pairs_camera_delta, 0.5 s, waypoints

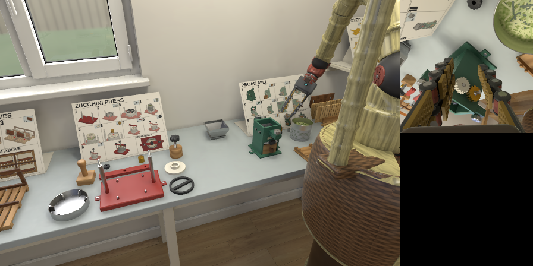R 450 -111 1270, -51 84 19, 79 54 -28, 36. Base. Camera 690, -4 -88 -48

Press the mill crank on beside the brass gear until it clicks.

position x=+30 y=-20 z=+59 rotation rx=+13.7 ry=-17.0 rz=-27.9 | base forward=+0 left=+0 turn_left=+0.0
